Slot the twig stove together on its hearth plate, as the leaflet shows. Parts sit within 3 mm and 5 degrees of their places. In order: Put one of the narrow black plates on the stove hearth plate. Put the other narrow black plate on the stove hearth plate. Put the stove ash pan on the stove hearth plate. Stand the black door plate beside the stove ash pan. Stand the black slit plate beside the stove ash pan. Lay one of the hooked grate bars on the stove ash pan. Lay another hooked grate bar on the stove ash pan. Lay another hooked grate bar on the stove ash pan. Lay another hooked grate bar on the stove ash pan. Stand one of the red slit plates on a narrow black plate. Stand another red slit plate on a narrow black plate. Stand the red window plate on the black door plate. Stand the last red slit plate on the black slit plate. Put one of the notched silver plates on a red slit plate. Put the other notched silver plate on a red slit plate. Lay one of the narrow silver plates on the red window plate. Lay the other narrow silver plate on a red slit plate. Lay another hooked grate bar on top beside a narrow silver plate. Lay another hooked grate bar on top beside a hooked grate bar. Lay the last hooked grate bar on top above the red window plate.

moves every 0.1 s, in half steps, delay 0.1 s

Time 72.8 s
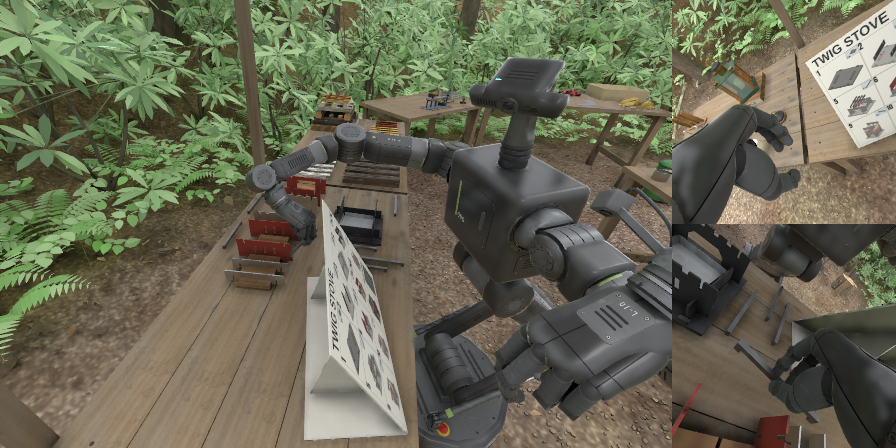C535 R481639438504600499595496469000t520539624i524556626m502552624r490543556l478542551e513581491 L553582296500600500599500517031t515476624i524430625m506430625r490460566l478461560e624593284

R577448594501564499500e571454673
R579460596500566497500t495531484i495480490m503487492e587468664
R579468596500566497500
R579476596499566496500
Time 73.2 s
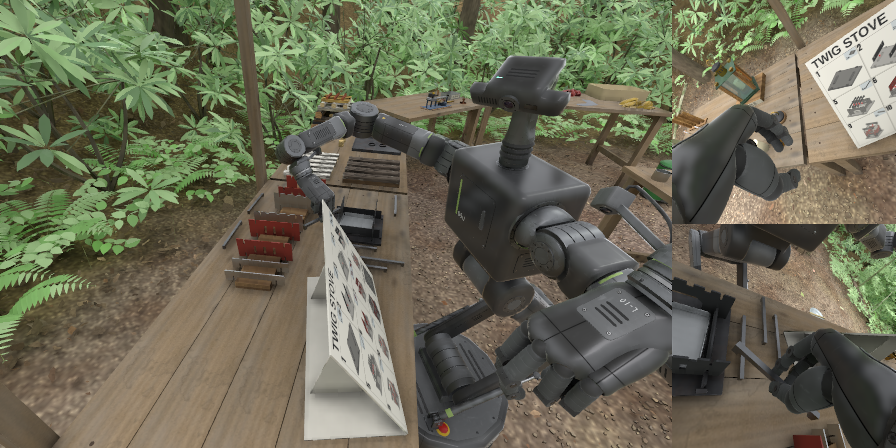C535 R494631454503600498577496436001t519538624i526555625m503553625r490543556l478542551e523574516 L554582296500600500599500517031t515476624i524430625m506430625r490460566l478461560e624593284

R576476596500566497500t496533483i494484492m502485491
R579484596500566497500
R579490596502566496500
R579498596499566496500t506531484i493489495m499481489
